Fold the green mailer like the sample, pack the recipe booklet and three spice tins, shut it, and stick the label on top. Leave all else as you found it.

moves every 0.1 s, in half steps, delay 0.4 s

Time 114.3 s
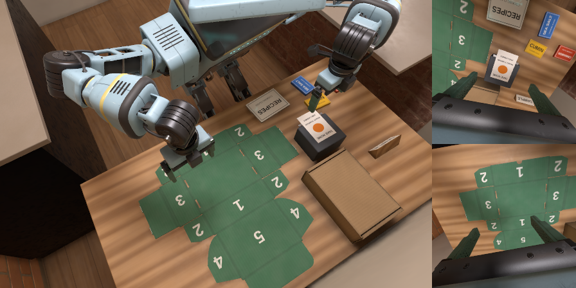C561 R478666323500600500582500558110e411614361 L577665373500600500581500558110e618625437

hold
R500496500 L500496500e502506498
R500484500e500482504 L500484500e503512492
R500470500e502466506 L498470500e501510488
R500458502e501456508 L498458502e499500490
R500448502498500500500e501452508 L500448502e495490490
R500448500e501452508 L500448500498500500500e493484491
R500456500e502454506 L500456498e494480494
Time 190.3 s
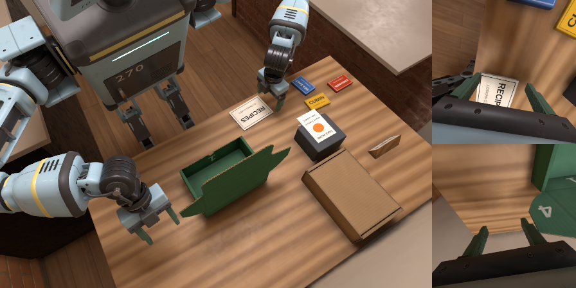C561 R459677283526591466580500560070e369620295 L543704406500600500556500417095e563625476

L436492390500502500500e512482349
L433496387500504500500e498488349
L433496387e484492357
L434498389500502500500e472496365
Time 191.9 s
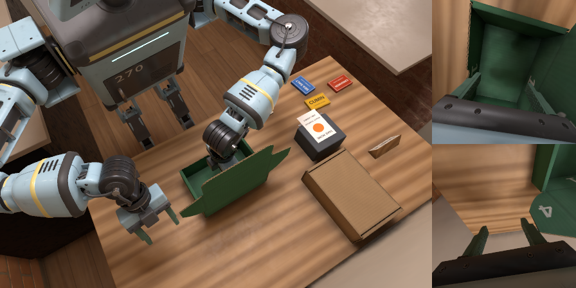C561 R459677283526591466580500560070e369620295 L499703331500600501552501414095e543627390

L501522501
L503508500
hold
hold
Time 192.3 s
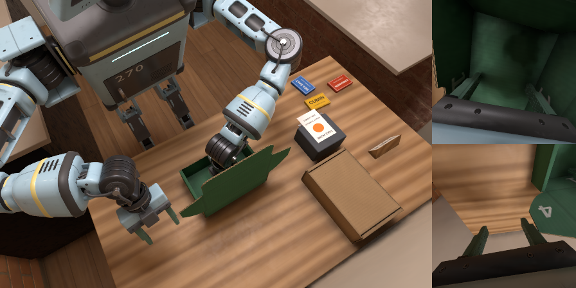C561 R459677283526591466580499560070e369620295 L499716331500600500551500414095e542634389

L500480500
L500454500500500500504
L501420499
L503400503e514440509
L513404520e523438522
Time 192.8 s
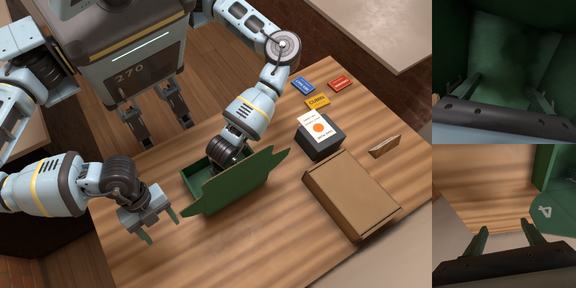C561 R459677283526591467580499560070e369620295 L499716331500600500551500414095e542634389

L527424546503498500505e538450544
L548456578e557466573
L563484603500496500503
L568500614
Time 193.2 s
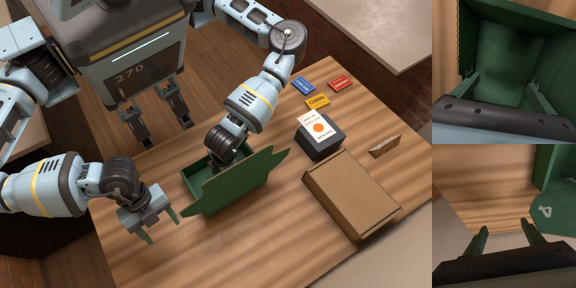C561 R459677283526591467580499560070e369620295 L500698332500600499551499414099e546622392

L568500614501498501500
L567502615503498500500e549498626
L563506614501496499503e537500627
L549520608e526510621
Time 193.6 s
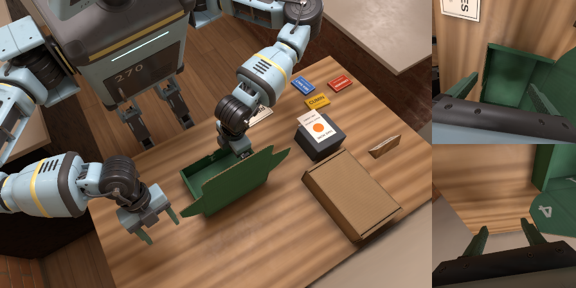C561 R459677283526591467580499560070e369619295 L511690350500600499553499415107e559618412

L532534599e515522607
L514548591501500501500e505526588
L503554582
L499546564
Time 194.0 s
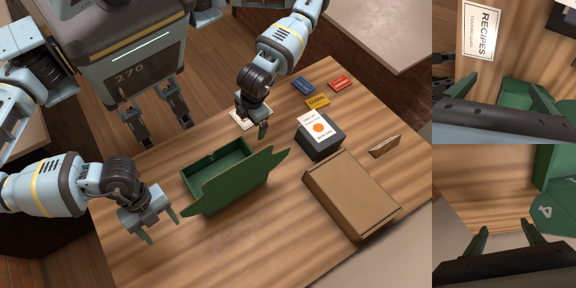C561 R459677283526591467580499560070e369620295 L524691375500600499555499417110e567618440

L498532545
L499518523
hold
L500500500
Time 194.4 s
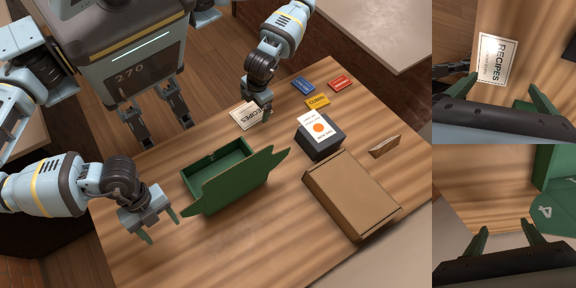C561 R459677283526591467580499560070e369620295 L527701394500600500555500417110e568624456

hold
L500502500
L499522501
L496542501500498500500
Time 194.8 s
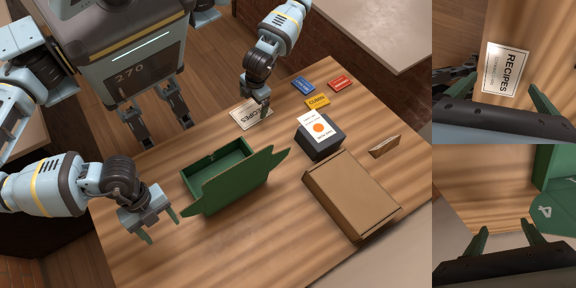C561 R459677283526591467580499560070e369620295 L527705398500600500555500417110e567625459

L497548500
L497544500
L500538500
L500530500e499508484
L500516500
